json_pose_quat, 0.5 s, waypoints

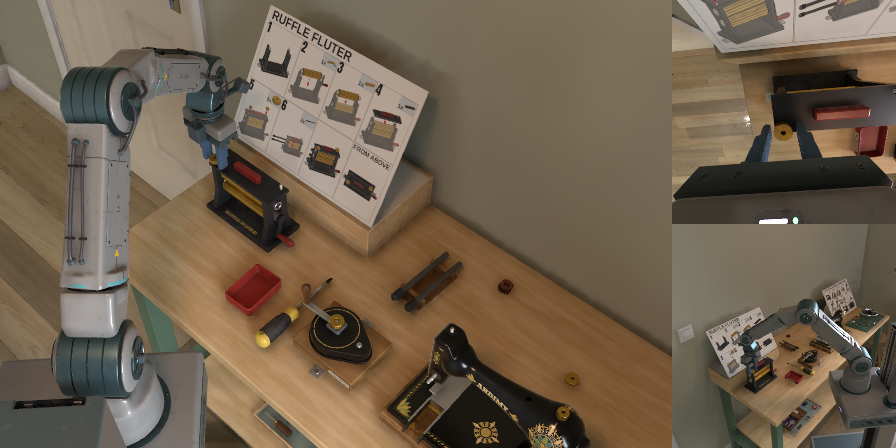R 610 -140 149, 1 0 -100, -72 -69 -1, 35. Base. Camera -594 -313 1305, 66 -4 -75, -6 -100 0
{"arm": {"position": [0.610, -0.140, 0.149], "rotation": [0.003, -0.920, 0.391, -0.002], "gripper": 0.035}, "base": [0.000, 0.000, 0.000]}

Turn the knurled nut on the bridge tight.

{"arm": {"position": [0.610, -0.140, 0.148], "rotation": [0.002, -0.920, 0.391, -0.002], "gripper": 0.000}}
